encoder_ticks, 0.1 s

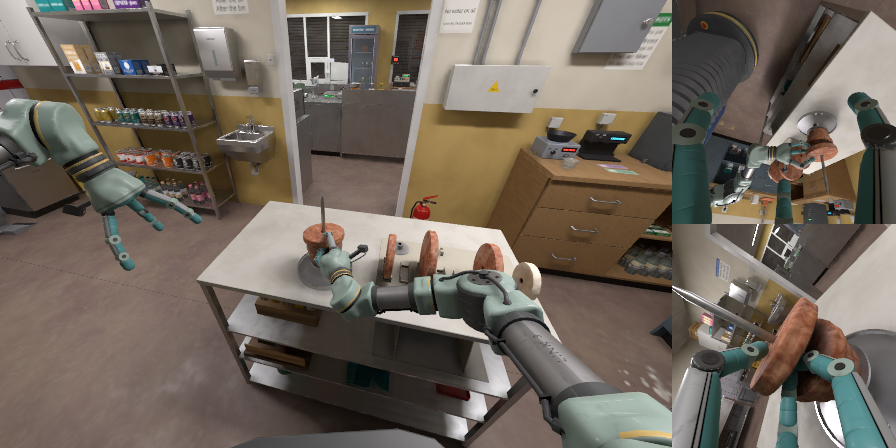R joints 70 16 -105 84 -6 -74 -48, 708 -3 162, 98 21 -6, -5 -3 -100, 22, tips 0 -28 146, 7 12 144, -8 12 142. L joints 109 53 -98 70 -99 115 22, 545 352 332, -1 -38 -93, 76 60 -25, 142, tips 0 82 147, 71 -41 147, -71 -41 147. Torso joints 436. Base. Camera 116 -2 649, 82 -4 -57, -5 -100 0
2841,2233,855,3001,1978,1211,1503,22,0,-28,146,7,12,144,-8,12,142,3293,2651,930,2847,926,3358,2295,142,0,82,147,71,-41,147,-71,-41,147,436,0,0,2048

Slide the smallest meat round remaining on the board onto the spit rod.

2855,2243,856,3032,2032,1211,1468,43,0,-34,146,26,18,146,-25,17,146,3293,2651,930,2848,926,3358,2295,142,0,82,147,71,-41,147,-71,-41,147,437,0,0,2048
